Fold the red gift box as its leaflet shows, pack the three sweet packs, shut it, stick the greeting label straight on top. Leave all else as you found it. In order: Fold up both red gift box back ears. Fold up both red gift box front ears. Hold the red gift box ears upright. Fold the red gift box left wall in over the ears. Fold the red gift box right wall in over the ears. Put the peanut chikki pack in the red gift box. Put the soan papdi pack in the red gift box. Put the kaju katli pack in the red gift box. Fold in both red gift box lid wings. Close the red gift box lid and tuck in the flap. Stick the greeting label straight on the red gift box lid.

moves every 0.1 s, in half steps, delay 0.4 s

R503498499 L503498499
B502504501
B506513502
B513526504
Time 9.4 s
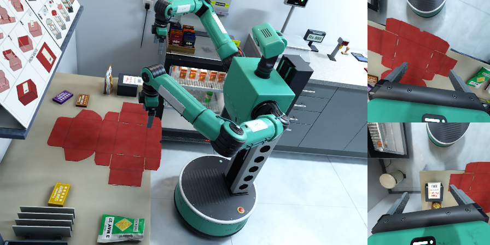C541 R502695612500600500523500403110e558654685 L501709485500600500524500403110e573668427

B518539505
B523549507
B526554508
B527556509
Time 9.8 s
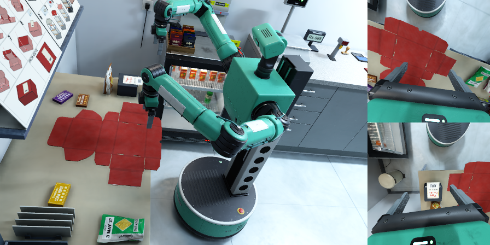C541 R502695609500600500523500403110e557654683 L501709482500600499524499403110e573668425

B525555508
B523550507
B519541506
B514529505
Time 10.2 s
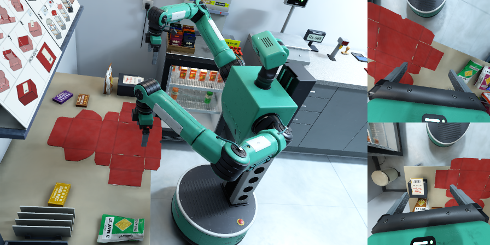C541 R496694582500600501526501403110e551654660 L498710455500600500527500404110e571668403

B508516503
hold
hold
hold
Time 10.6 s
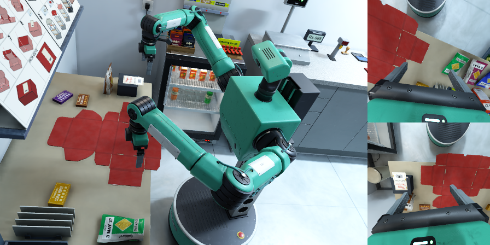C541 R491694557500600501527501404110e544654636 L496710431500600500528500404110e570668379

hold
hold
hold
hold
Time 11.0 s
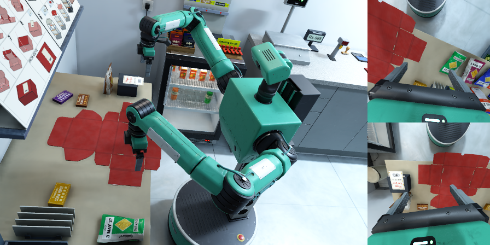C541 R491695556500600500528500404110e543654632 L495709429500600500528500404110e569668374

hold
hold
hold
R488522497500504500487 L487518510500504500487
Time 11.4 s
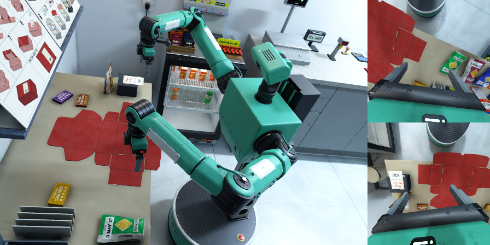C541 R490695555500600500528500404110e543654631 L495710428500600500529500404110e569668375

R473552498500506500462 L469538522500506500462
R451588497500510500500e469522485 L448564537500510500500
R438610498500514500466e460532481 L435580547500514500466
R434620497500516500500e453540477 L429588551500516500500
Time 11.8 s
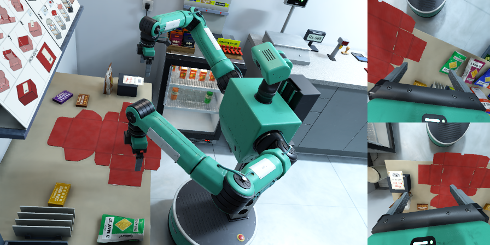C541 R490695555500600500527500404110e543654631 L495710429500600500528500404110e569668375

R434622497499516502470e448560479 L429588551501516503470
R434620497499516502500 L432588550501516503500
R436622498499516502481 L432588550501516503481
R441624497501514503500 L438596546501514503500
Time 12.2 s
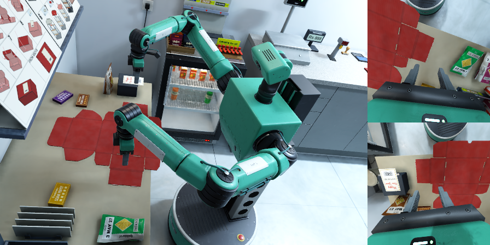C541 R479714555501600500519500402046e537659629 L483724437501600500520499402046e560673382

R450626497501512503495e456542460 L445602538501512503495
R469612496499508502500e465538469 L467598523
R486592497499504502500e475544481 L487584510
R498564499e483550493 L499560502
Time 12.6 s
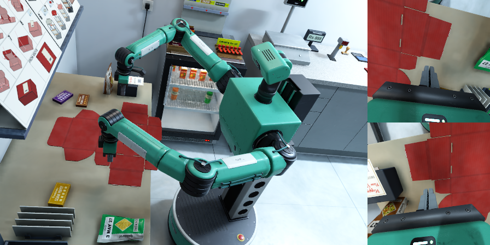C541 R465740554501600500508500400002e527670625 L469743448501600500509500400002e548684396

R503540499 L503538499
R503518499 L503518499
hold
L501504498
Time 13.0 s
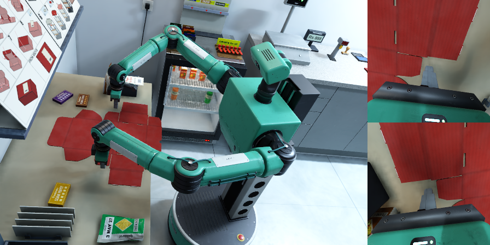C541 R459763554500600500503500400000e521678619 L462763453500600500505500400000e543695406

hold
R503512497 L500504500
R501508481 L497504514
R499502465 L494502526
R497498464 L494500526500502500500
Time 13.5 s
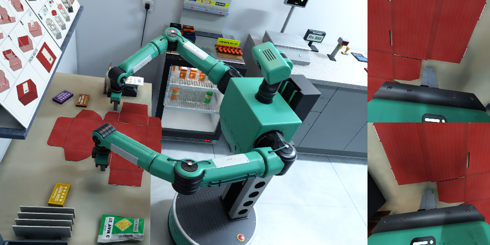C541 R459764554499600500503500400000e520682619 L463766453500600500505500400000e542698406

R499492480500500500500 L497496512
R502484490504502502500 L500486506496500500500
R505472489510500502500 L503474508491500501500
R503462486514500502500 L505464513487500501500
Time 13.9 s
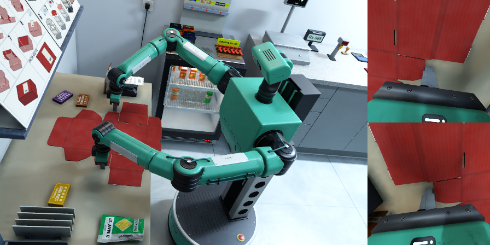C541 R458764550500600500503500400000e518682617 L462766456500600500505500400000e542698409

R505458483515500500500 L506462518485500500500
R504462480517500501500 L502464520483500499500
R503466482514498502500 L502468520486502498500
R502482501500498500500 L503482499500502500500
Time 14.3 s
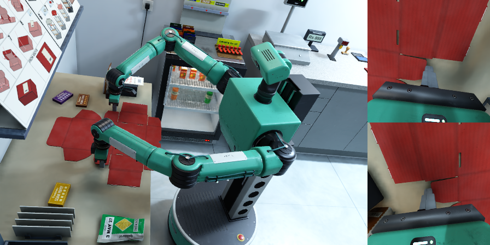C541 R458761549500600507503507400000e517680615 L461763455500600494505494400000e541696411

R501502524483500499500 L504504476517500501500
R502534533474500500500e523530555 L505536466527500502500
R504554521472500499500e517540544 L505556476527500502500
R504544500e501532513 L503544497519500501500
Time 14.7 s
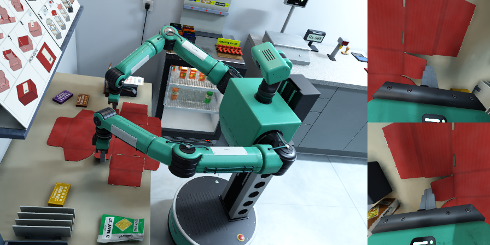C541 R458755547499598518503518402000e515675608 L461756458501598482504482402000e539691418

R501514483491500501500e495512496 L500514515511500500500
R502478473487500501500 L501478524513500501500
R504456474477500499500 L503456525523500503500
R504444465470500499500 L503444536529500503500
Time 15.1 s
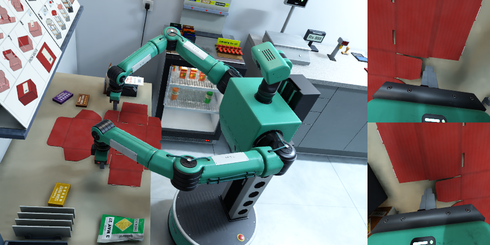C541 R458763552500600501503501400000e519680617 L462764453500600498504498400000e542696409

R503448450468500498500 L501450550532500502500
R504460437475500498500 L500462563526500500500
R504474432485500500500 L499476566517500501500
R504486432e477492462 L500486565
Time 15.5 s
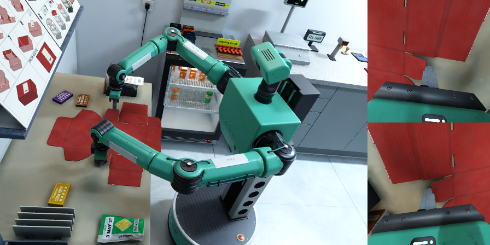C541 R458758548500599489503489401000e520682620 L461759458499599511504511401000e542697407

R506498438e473490454 L501498561502500501500
R506514444504500500500 L500512554496500500500
R504524452511500500500 L499526545489500500500
R503532462513500501500 L500534537487500499500
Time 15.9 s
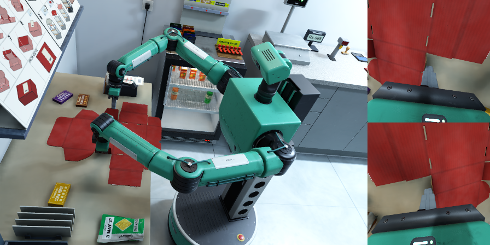C541 R458751535501597475503475403000e520682620 L460753470499597526504526403000e542698408

R503536471510500502500 L502538527489500500500
R504538480510500502500 L501536518491500501500
R502528490508500501500 L503528508491500501500
R502494505506500500500e492508488 L504494491494500500500e497488512
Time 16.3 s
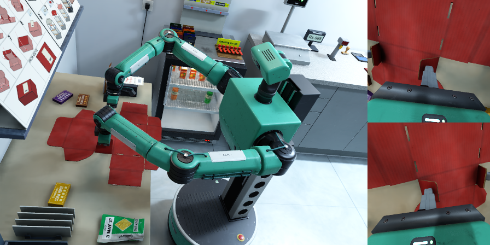C541 R459754524501598479503479402000e515680610 L460756481499598521504521402000e539698417

R502454520504500500500e508478507 L505454476496500500500
R508418529511500500500 L510416470489500500500
R519402532519500501500 L524404469481500499500
R552420543519500501500 L556422458481500499500
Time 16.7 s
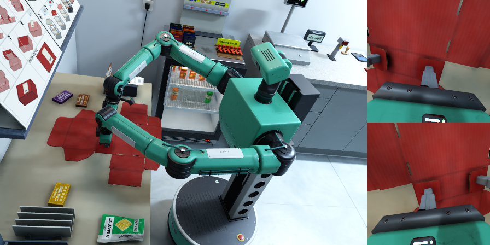C541 R459761521500599485503485401000e511682603 L460763484499599515504515401000e537700424

R586452559515500500500e538468555 L592454445486500498500
R611488567509500499500e549488576 L617488440492500499500
R621510564e554506585 L627512442
R624524566e559522589 L629526443
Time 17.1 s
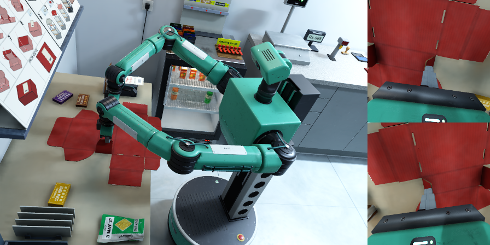C541 R461745527500600495503495400000e514674606 L463747478500600505504505400000e538690421

R623526563e562526586 L627528444
R618536561 L624538445
R607550555 L611552450
R574568537e530558543 L576570466
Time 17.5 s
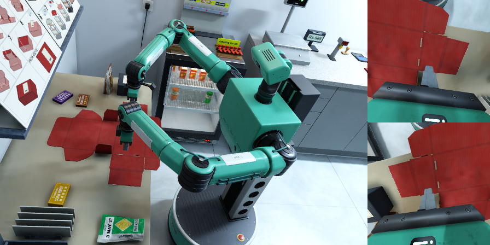C541 R484744541499600500503500400000e524671621 L486745466499600500504500400000e547683400

R536576517e506548518 L537580483
R511566505 L511568494
R504546502 L503548497
R504520500 L504520500
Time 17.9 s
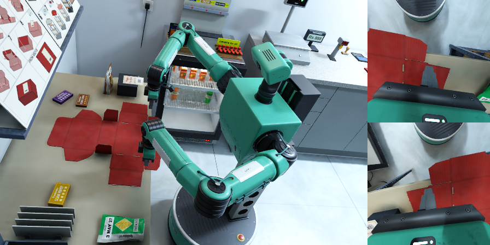C541 R506752553499600500503500400000e538678638 L510754455499600500504500400000e559685380

R504504500
hold
hold
R503502486 L504506517
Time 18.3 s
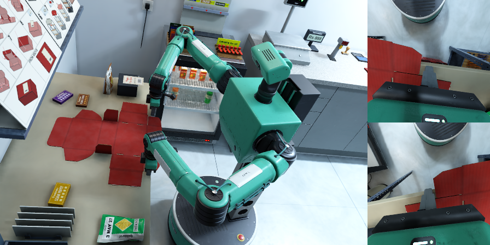C541 R508765554500600500503500400000e538685640 L512765454500600500504500400000e560692377

R504502476 L503502529
R503498477 L502498527
R501494487500498500500 L501494513
R502486490504498500500 L501484507496500500500
R502474490508500501500 L503474510491500501500
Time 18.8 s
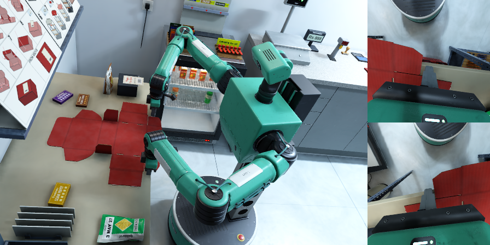C541 R509765553499600501503501400000e537685639 L512765456500600500504500400000e560692378

R503466486513500501500 L501466513487500499500
R503462482515500500500 L502464516486500498500
R502462479517500501500e464462451 L502464520483502499500e476462544
R501466481513500501500e474466459 L503470519487502499500
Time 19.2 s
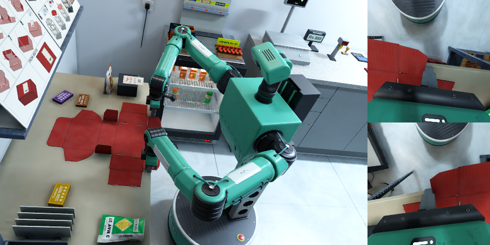C541 R508763552500600504503504400000e535684637 L512764458500600496505496400000e558691380

R502482501497500501500 L503484499502500501500
R501504524483500499500 L504504476519500501500
R502534531475500498500 L505534467527500502500
R502554520474500500500 L505556476527500502500
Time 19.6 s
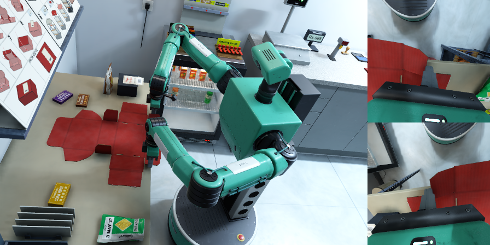C541 R509756550499599517503517402000e529678630 L512757460501599483504483402000e554684387

R503546499483500499500 L502546496517500501500
R502514484491500501500 L500514515509500499500
R502478475487500501500 L498478525513500501500
R504456474477500499500 L500458526523500503500
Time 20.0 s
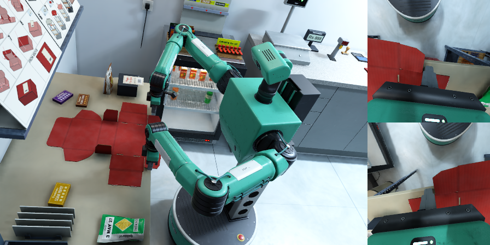C541 R509760554500600506503506400000e535681636 L512761456500600495504495400000e558686382

R504446463470500499500 L501446535531500504500
R505450450468500498500e513494510 L502450548532500502500
R502460436475500498500 L501462561526500500500
R502474432485500500500 L499476566517500501500e476502527
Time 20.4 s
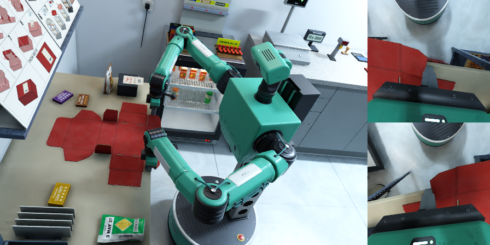C541 R508761551500600495503495400000e538685639 L512762458500600505504505400000e559692378

R504486432 L497486566e471494534
R506498438 L499498560502500501500
R505514446504500500500 L500514552496500500500
R504522452508500501500 L501522546489500500500
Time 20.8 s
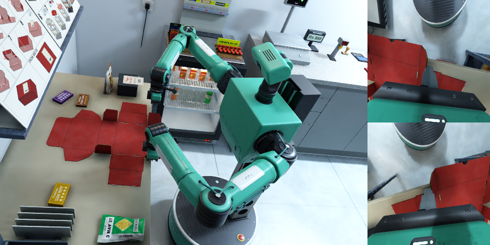C541 R509752541501597476503476403000e541685642 L512753469499597524504524403000e561693376

R505532461511500500500e449486440 L503532536487500499500
R505536472511500500500e456490443 L501536529489500500500
R504538480510500502500 L501538520491500501500
R502530490508500501500 L501532507492500499500
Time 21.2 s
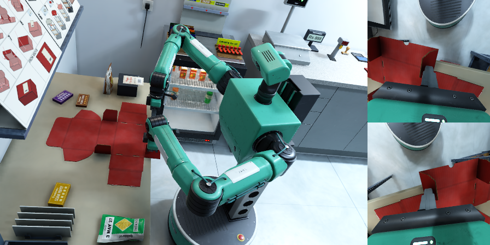C541 R509753529501597477503477403000e531681632 L511754481499597523504524403000e555692384

R502494505506500500500 L501494492
R501454520 L503456477497500501510
R498420525510500502500 L506428474492500510506
R488404523517500501510e512450496 L509422478485500515500
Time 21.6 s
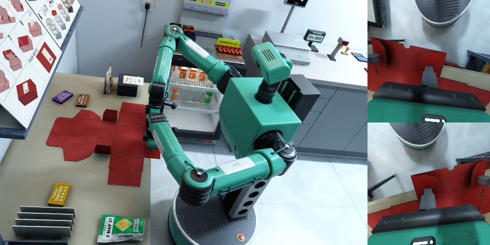C541 R509761523500599484503484401000e522679621 L511762486499599516504516401000e549693394

R456408519520500493508e499450476 L511422479480498527503
R424428517517500485512e488470467 L512432477480498537516
R397460510511498479500e472492456 L516458481486498546500
R384486504506498474511e462508445 L521484487491498553509
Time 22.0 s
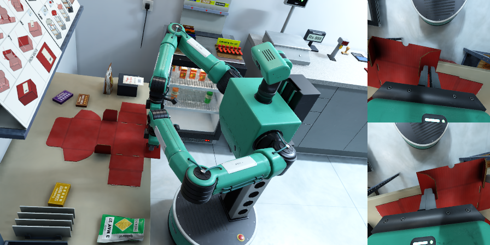C541 R509751527500600490503490401000e524676623 L511752483496599511504511401002e550688393

R376498501502500473500e454516432 L523500490494500556500
R374500501502500473509e451522419 L523506490497500555509
R374500502502500473500e448526405 L523512492497500555500
R380508503502500473505 L521520491497500555504
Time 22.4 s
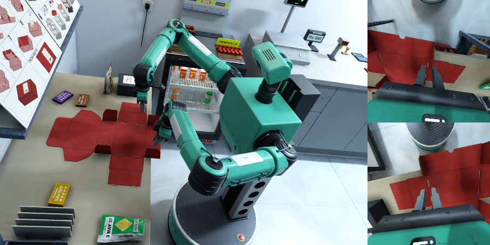C541 R492738530512599500504500400025e522669617 L514741479468595499504500400026e553674391

R407542501502500473500 L510538496497500555500
R440576499502500475500 L501554498498500551500
R472584499503500482500 L495554502499502539500
R494566500503500488500 L495542502499502523500
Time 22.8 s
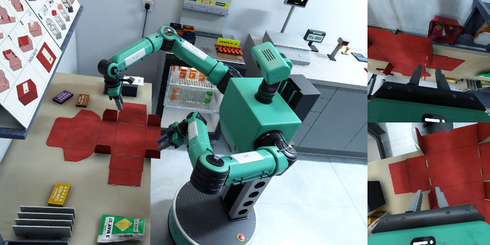C541 R465738531533594501503500400040e512673602 L518743477433574497504500400040e554672391

R504534500 L497520501499500513500
R506510500
R504500500 L503498499
hold
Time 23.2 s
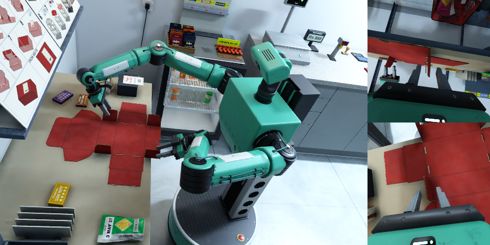C541 R454752531549587501503500400040e504686584 L518754477413550497504501400040e548683398

hold
hold
hold
R504496500 L502496496
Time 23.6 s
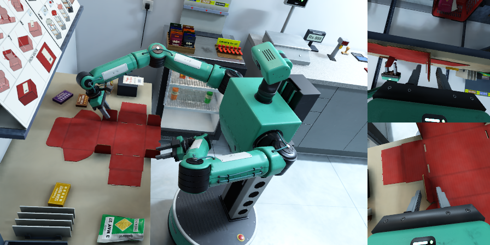C541 R454755531550587502503500400040e503689582 L518755477412547497504500400040e546687400

hold
hold
hold
R500500494500500500478 L500502500500500500478
R500502489500498500460 L498506499500500500460
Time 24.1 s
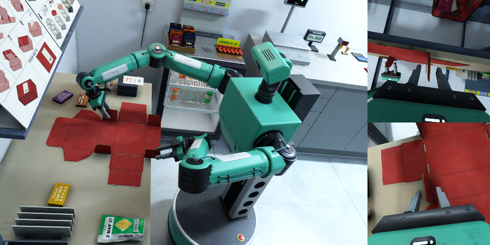C541 R454755531550587502503500400040e503689582 L517755477412547497504500400040e546687399

R500502489 L498506499
hold
R501498503
L503498497499500497500
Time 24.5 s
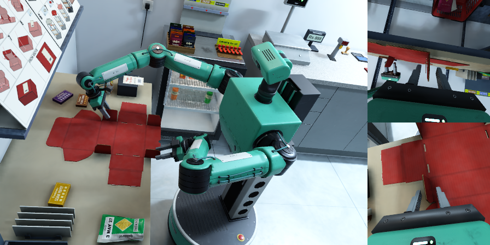C541 R454755531550587502503500400030e503689582 L517755477412547497504500400034e546687399

R501498503501500503500 L499494497500500485500
R503496503501500507500 L493488497499498470500
R506492502501498518500e506478522 L484482496500498448500
R510488502499498528500e515460543 L476478495503498430500
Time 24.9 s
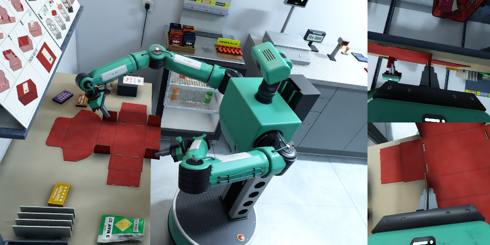C541 R454755529550587502504500400002e503690580 L517756477412547497504501400002e546687399

R516484504499498540500e523452566 L468478493505498420500e531452472
R520482504498498551500 L463480496506496416500e512478492
R526482504499498560500 L460486497504496415500e489504517
R531482504497496566500 L458492498504498415500e466532540
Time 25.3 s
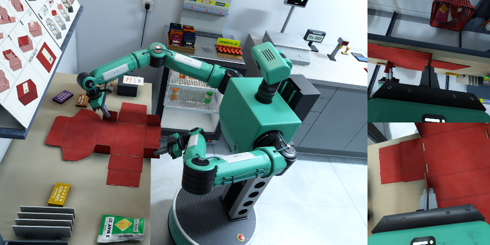C541 R454755529545589501503500400002e503687584 L514754477423564497504499400002e550680395

R535486504495496569500 L458500498504498417500e455550557
R538488503497496570500 L460508499504498422500
R539494501498496568500 L466512499502498432500
R539498501498496564500e517518537 L473516498503498445500
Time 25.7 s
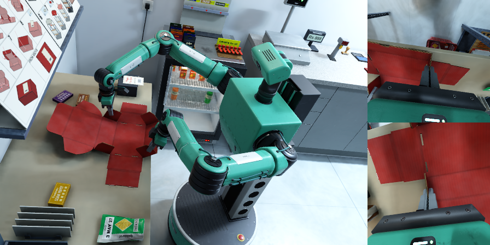C541 R458752530510599501502501400002e510676600 L507750476473596499504500400002e553674393

R537502500499496560500e504546532 L486514498501500466500
R533504498499496556500 L494512500501500483500
R529506497498496551500
R526508495499496545500
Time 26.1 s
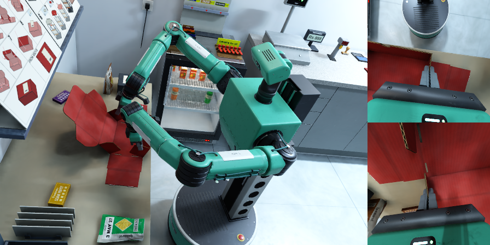C541 R464750530459591499502500400002e519670614 L498750476531595501504500400002e543685407

R519510497501498535500
R512510496502498522500
R508508497502498512500
hold
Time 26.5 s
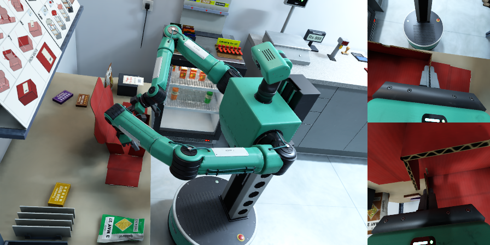C541 R471750531426567498503499400002e520678618 L496751476548588502504500400002e540690415

hold
hold
L503508499501498503520
hold
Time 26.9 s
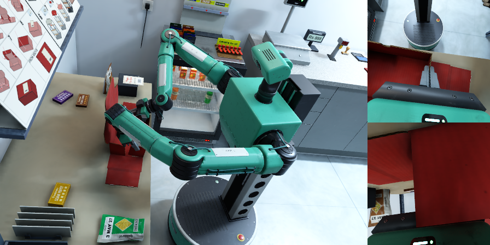C541 R473751531416554497503499400002e518683617 L496751476548588502504500400002e540690415

hold
hold
R502506501 L503478499
L501438498
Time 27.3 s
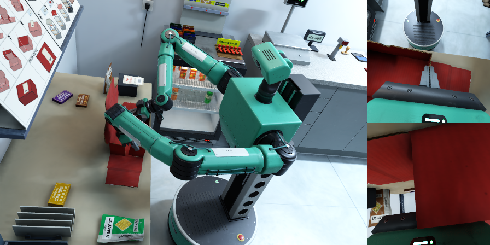C541 R473751530416554497504499400002e518683617 L496751476548588502504500400012e540690415

L498414478503500508496
L493422432509498521500
R502506501500500506500 L487448389514496534494e556462385
R502506501496500505500 L484474364518496540500e574480366
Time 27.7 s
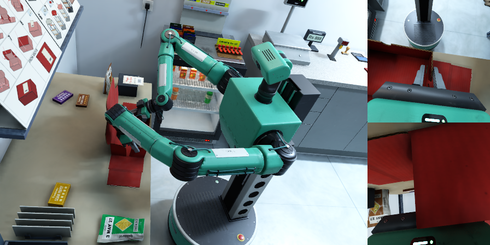C541 R473751530416554496504499400002e518683617 L496749476547588502505500400022e540690414

R500506504491502505500 L483498361520496541496e585506366
R501508509485502505500 L482524363521496539500e587534376
R501508509485502505500 L484550375521494532494e581550397
R501508509488502504500 L486576393520494525500e569562420
